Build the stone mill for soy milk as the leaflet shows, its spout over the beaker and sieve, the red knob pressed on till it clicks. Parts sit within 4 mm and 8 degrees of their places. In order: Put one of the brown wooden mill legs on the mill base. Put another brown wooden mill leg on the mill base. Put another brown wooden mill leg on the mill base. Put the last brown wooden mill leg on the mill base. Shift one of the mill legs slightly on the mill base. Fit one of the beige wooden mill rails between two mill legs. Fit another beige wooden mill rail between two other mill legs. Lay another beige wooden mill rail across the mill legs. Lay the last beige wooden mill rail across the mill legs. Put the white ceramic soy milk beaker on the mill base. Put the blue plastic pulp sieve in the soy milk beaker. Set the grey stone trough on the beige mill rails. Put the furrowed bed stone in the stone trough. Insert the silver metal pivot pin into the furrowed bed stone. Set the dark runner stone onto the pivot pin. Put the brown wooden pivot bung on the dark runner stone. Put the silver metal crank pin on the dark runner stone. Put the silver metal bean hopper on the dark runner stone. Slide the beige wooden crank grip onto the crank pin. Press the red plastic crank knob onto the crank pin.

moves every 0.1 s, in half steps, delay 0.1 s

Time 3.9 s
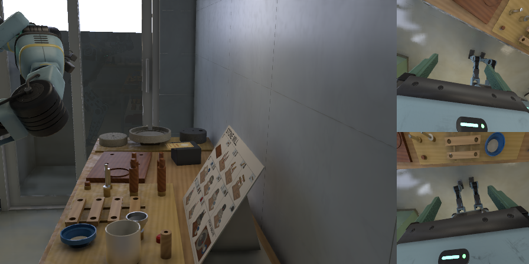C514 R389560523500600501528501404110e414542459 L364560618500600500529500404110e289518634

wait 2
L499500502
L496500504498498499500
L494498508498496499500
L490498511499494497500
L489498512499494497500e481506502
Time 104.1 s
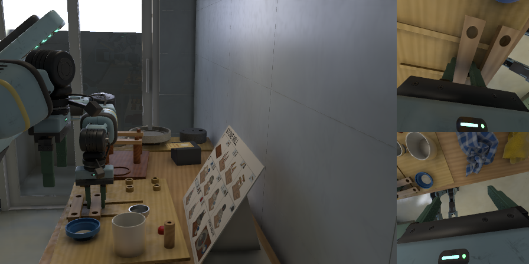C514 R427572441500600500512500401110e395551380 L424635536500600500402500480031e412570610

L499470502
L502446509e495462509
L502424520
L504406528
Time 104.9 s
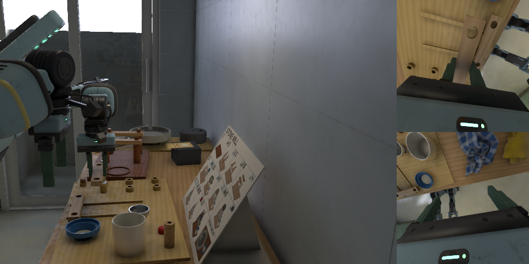C514 R427572441500600500512500401110e395551380 L424608543500600500402500481031e407555618

L504474537e476484530
L508488557
L510496578500502500500
L511498595500504500500
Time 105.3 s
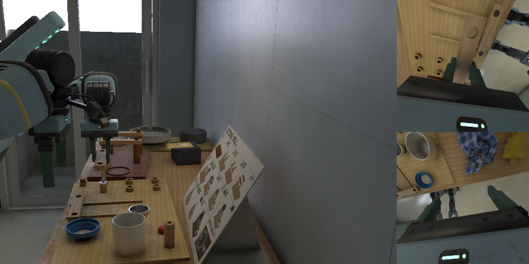C514 R427572441500600500512500401110e396552380 L425601552500600500402500481031e401552625

L510500605
L511498608500502500500e431512563
L511498608500502500500e431510555
L511498608502504501500e433512549
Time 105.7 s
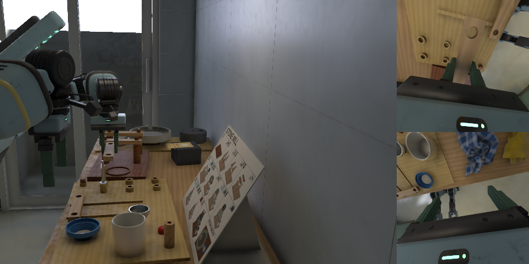C514 R427572441500600500512500401110e395552380 L428601574500600499401500483031e388556639

L513500608e438510540
L513498608500502500500
L513498610500502500500
L511498610502504501500
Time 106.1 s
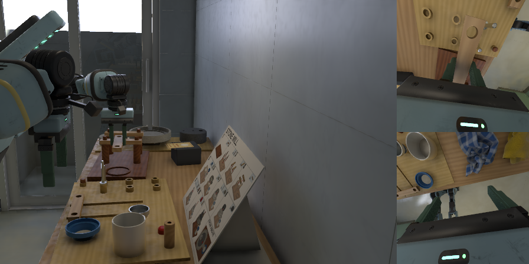C514 R427572441500600500512500401110e395551380 L430600598499600499401499485031e374558649

L511498608502504501500
L513498608
L514500607500502500500
L513500608
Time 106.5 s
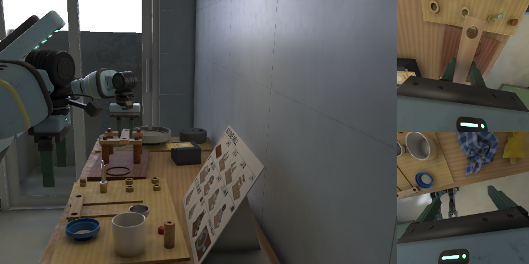C514 R427572441500600500512500401110e395551380 L432600622499600499401499488031e364561653

Re500500500 L513500608502502501500e482498505
L513500608502504501500e491496502
L514498607e498496499
L511502595501502498500
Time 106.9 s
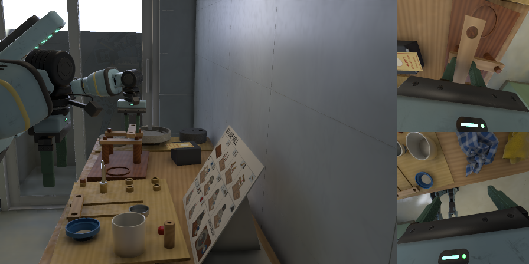C514 R427572441500600500512500401110e395552380 L434601646498600499401498490031e361561654

L510506576501502498500
L507514546
L504518520
L503512505
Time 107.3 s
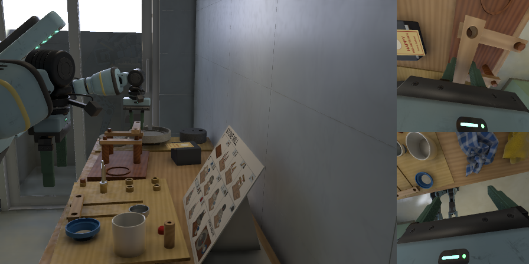C514 R427572441500600500512500401110e396552380 L436602662499600498400499491031e362562654

hold
hold
L502500501
L502504501
L502508499502500501500
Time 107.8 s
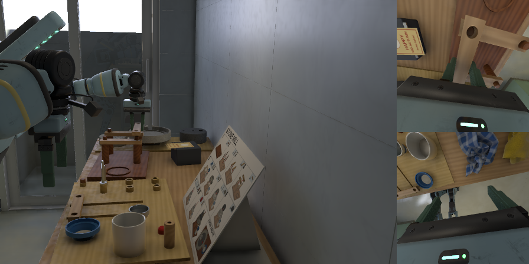C514 R427572441500600500512500401110e396552380 L436604663499600499400499491031e362562654

L502510499
L502510499
L501510498
L501510498
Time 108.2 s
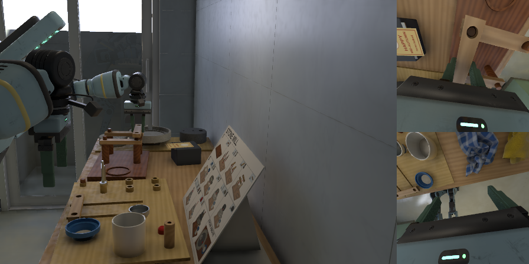C514 R427572441500600500512500401110e396552380 L436606663499600500400499491031e362563654

L500510500
L500512500
L500512500
L500510500
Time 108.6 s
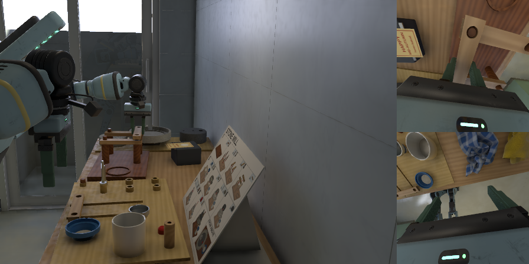C514 R427572441500600500512500401110e396552380 L436608663499600500400499491031e362563654

L500510500
L500510500
hold
hold
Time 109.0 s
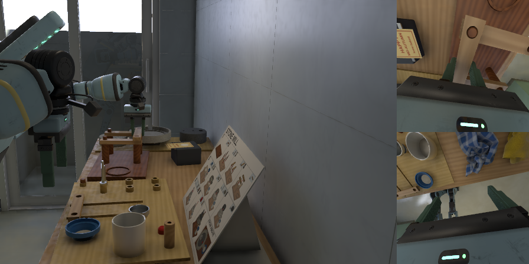C514 R427572441500600500512500401110e396552380 L436609663499600500400499491031e362564654

L502500501500500500500
hold
hold
L500502500
L500502500500500500515
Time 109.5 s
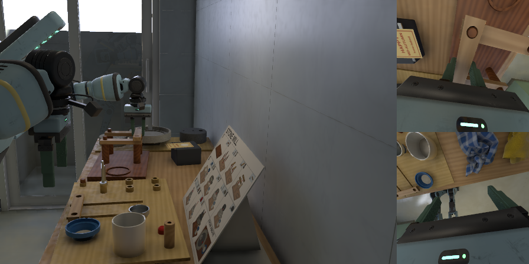C514 R427572441500600500512500401110e396552380 L437609663499600500400499491031e362564654

L500502500500500500513
hold
hold
hold
L500492500
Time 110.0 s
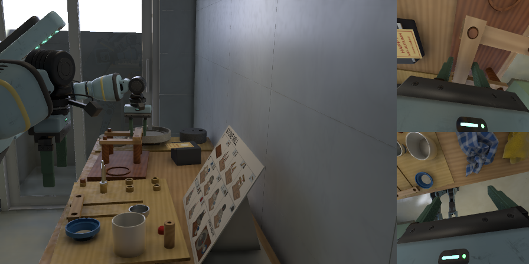C514 R427572441500600500512500401110e396552380 L437610663499600500400499491044e362564654

L498482499502500501500
L499464498
L498450491
L494462477
